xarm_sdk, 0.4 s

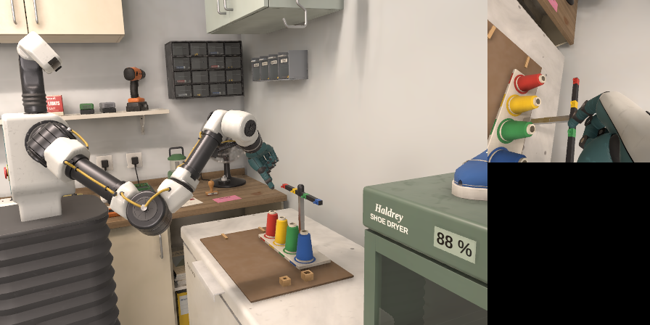R 557 -401 268, 41 -21 -88, 51 86 3, 43, tips 15 7 125, 15 86 126, 6 43 75, -10 40 66, -22 39 59. Base. Camera -88 -1364 545, 49 85 -19, 86 -51 -4
arm.set_servo_cartesian([557.2, -401.3, 267.8, 177.8, 27.7, 148.1])
arm.set_gripper_position(382)
arm.move_thumb(14.7, 6.5, 124.5)
arm.move_index(14.8, 86.2, 125.7)
arm.move_middle(6.5, 43.1, 74.5)
arm.move_ring(-9.9, 40.2, 65.8)
arm.move_little(-21.7, 39.1, 59.3)
base.move(0.0, 0.0, 0.0)

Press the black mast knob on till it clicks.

finish()
